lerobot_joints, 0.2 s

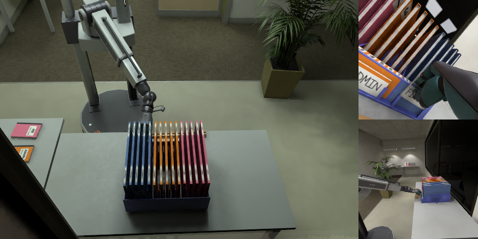R joints -25 62 142 -97 -43 115, 751 177 80, 57 -20 -79, 75 -27 61, 3, tips 15 39 120, 23 55 121, 6 57 120, -8 28 64, -17 31 56. Torso joints 713. Base. Camera 1718 92 1359, -63 17 -76, 23 97 3
{"j1.pos": -24.9, "j2.pos": 62.1, "j3.pos": 142.0, "j4.pos": -97.0, "j5.pos": -42.7, "j6.pos": 114.6, "grip.pos": 3, "thumb_x.pos": 14.9, "thumb_y.pos": 38.7, "thumb_z.pos": 120.4, "index_x.pos": 23.1, "index_y.pos": 55.5, "index_z.pos": 121.3, "middle_x.pos": 5.6, "middle_y.pos": 57.5, "middle_z.pos": 120.2, "ring_x.pos": -7.6, "ring_y.pos": 28.4, "ring_z.pos": 63.8, "little_x.pos": -17.0, "little_y.pos": 31.0, "little_z.pos": 56.4, "t1.pos": 712.9, "forward.pos": 0.0, "left.pos": 0.0, "turn_left.pos": 0.0}

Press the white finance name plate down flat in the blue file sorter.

{"j1.pos": -25.1, "j2.pos": 61.9, "j3.pos": 145.5, "j4.pos": -97.3, "j5.pos": -43.2, "j6.pos": 114.0, "grip.pos": 0, "thumb_x.pos": 17.4, "thumb_y.pos": 46.5, "thumb_z.pos": 118.2, "index_x.pos": 22.2, "index_y.pos": 51.1, "index_z.pos": 120.1, "middle_x.pos": 5.9, "middle_y.pos": 55.3, "middle_z.pos": 119.4, "ring_x.pos": -7.9, "ring_y.pos": 28.6, "ring_z.pos": 62.6, "little_x.pos": -16.3, "little_y.pos": 31.1, "little_z.pos": 56.9, "t1.pos": 712.9, "forward.pos": 0.0, "left.pos": 0.0, "turn_left.pos": 0.0}
